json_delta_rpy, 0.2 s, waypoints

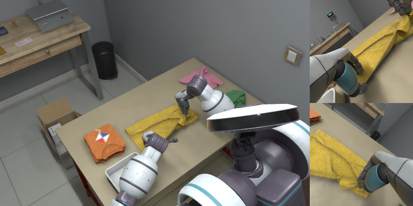R 669 -269 110, -18 -1 -98, 98 -10 -18, 0, tips 18 48 153, 27 60 154, 6 61 155. L 637 5 33, 8 -2 -100, -97 24 -9, 39, tips 21 -28 153, 30 -88 154, 6 -88 154. Base. Camera -141 536 1307, 57 -42 -70, -63 -77 -5

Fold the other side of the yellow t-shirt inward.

{"right": {"position": {"x": -0.4, "y": 0.3, "z": -0.1}, "rotation": {"roll": -0.1, "pitch": -0.5, "yaw": -0.6}, "thumb": {"thumb_x": 6.3, "thumb_y": 28.0, "thumb_z": -11.4}, "index": {"index_x": 1.8, "index_y": -15.8, "index_z": -7.7}, "middle": {"middle_x": 0.3, "middle_y": -8.9, "middle_z": -5.0}}, "left": {"position": {"x": 0.3, "y": 0.2, "z": -10.7}, "rotation": {"roll": -0.2, "pitch": -0.2, "yaw": -0.1}, "thumb": {"thumb_x": 0.1, "thumb_y": 0.3, "thumb_z": 0.0}}, "base": {"forward": -0.2, "left": -0.2, "turn_left": 0.0}}
